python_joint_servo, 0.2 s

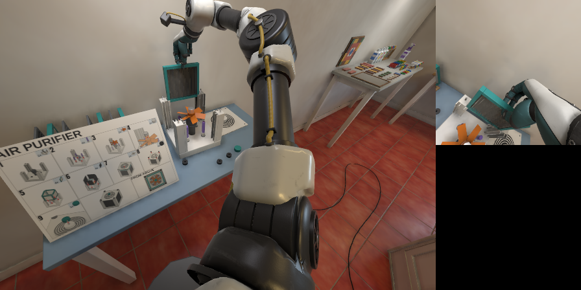R joints -24 120 43 -41 50 167, 509 -677 346, 3 0 -100, 87 -49 3, 10, tips 16 37 123, 23 63 125, 4 62 124, -10 40 66, -21 39 60. Torso joints 269. Base. Head -64 42. Camera 76 -81 610, 26 -66 -70, -89 -44 9
arm.servo_j([-0.425, 2.089, 0.755, -0.707, 0.877, 2.920])
arm.gripper.move(0.010)
arm.move_thumb(0.016, 0.037, 0.123)
arm.move_index(0.023, 0.063, 0.125)
arm.move_middle(0.004, 0.062, 0.124)
arm.move_ring(-0.010, 0.040, 0.066)
arm.move_little(-0.021, 0.039, 0.060)
torso.move(0.269)
base.move(0.000, 0.000, 0.000)
head.move(-1.115, 0.734)

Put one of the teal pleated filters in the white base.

arm.servo_j([-0.439, 2.060, 0.794, -0.726, 0.824, 2.931])
arm.gripper.move(0.000)
arm.move_thumb(0.018, 0.054, 0.116)
arm.move_index(0.022, 0.055, 0.123)
arm.move_middle(0.004, 0.055, 0.122)
arm.move_little(-0.021, 0.039, 0.059)
head.move(-1.113, 0.733)
